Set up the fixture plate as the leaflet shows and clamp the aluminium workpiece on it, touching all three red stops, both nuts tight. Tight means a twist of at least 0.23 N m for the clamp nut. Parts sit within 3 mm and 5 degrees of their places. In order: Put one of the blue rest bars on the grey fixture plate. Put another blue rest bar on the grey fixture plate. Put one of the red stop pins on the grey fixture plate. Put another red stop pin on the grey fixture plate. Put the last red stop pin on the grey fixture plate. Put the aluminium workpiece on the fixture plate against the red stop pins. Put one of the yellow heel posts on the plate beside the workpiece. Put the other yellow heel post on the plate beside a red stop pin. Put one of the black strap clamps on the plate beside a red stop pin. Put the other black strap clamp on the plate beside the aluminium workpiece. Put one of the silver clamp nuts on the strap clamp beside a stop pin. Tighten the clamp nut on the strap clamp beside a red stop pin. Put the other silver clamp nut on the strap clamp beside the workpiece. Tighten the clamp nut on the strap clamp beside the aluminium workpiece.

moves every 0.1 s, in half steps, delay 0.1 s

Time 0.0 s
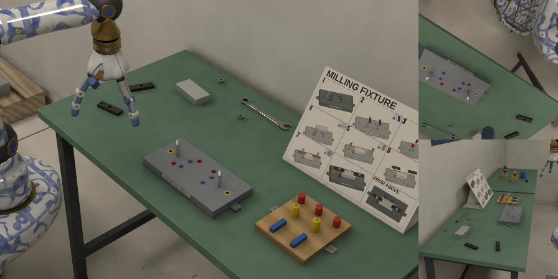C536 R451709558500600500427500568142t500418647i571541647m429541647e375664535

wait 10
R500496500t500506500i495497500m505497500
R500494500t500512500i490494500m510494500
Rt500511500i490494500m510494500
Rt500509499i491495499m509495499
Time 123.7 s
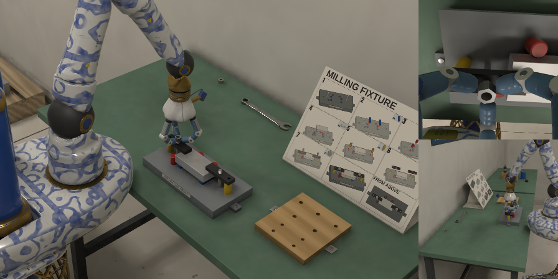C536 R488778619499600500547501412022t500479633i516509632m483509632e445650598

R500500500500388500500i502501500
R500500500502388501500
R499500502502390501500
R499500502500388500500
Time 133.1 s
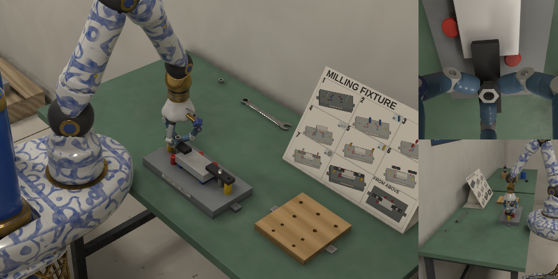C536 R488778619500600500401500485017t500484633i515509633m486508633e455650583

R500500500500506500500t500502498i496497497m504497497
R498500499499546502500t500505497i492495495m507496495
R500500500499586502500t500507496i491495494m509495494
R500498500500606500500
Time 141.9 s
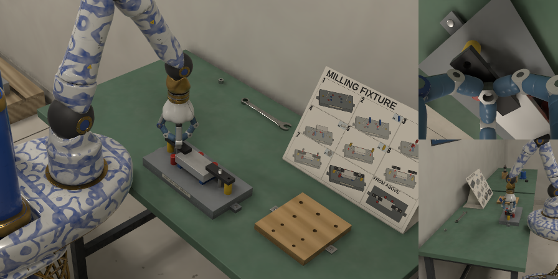C536 R488779619500600500571500430012t500486632i512507631m488507631e446650597

R500498500500620500500
R500498500500618500500
R500498500500618500500
R500498500500620500500
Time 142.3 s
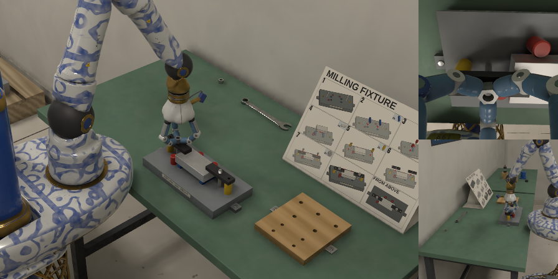C536 R488779619500600501502501400012t500486631i512507631m488507631e443650601

R500498500499610502500
R500498500499568502500
R500498500498524499500i494497496m506495495
hold
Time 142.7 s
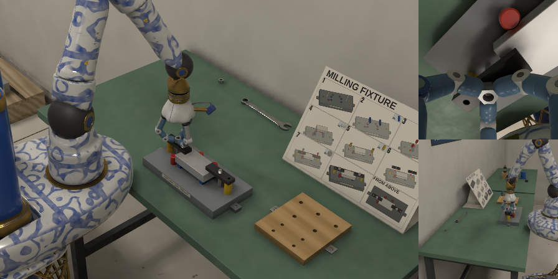C536 R488779619500600500451500413012t500486631i512507631m488507631e442651604

R500498500500500500500
hold
hold
R500498500500496500500t500503498i496497497m505496497
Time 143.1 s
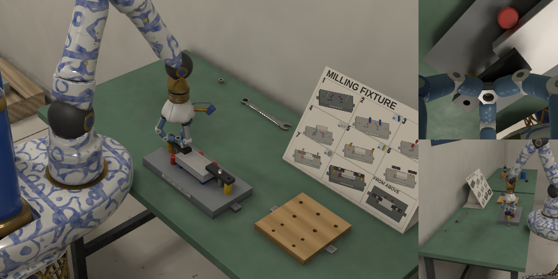C536 R488779619500600500451500413012t500486631i512507631m487507631e442651604

R500498500500488500500t500501499i498499499m502499499
R500498500500472500500t500499500i501500500m499500500
R500498500500452500500t500499500i501501500m499501500
R500500500500422500500t500498500i502501500m499501500
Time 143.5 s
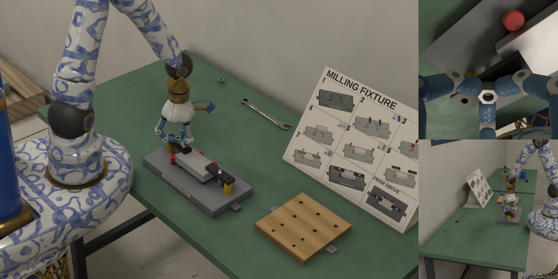C536 R488779619500600500470500405015t500484632i514508632m486507632e442651603

R500500500500398500500t500497500i502501500m498502500
R500500500500390500500t500497500i503501500
R500500500500388500500m498502499
R500500500500386500500
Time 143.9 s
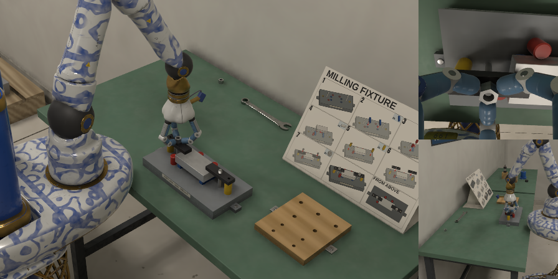C536 R488779619500600500557500418021t500481632i516510632m484509631e445650599

R500498500502386501500t500499500m499501500
R500498500502388501500m499501501
R500500500500388500500t500499501i501500501
R500500500500388500500
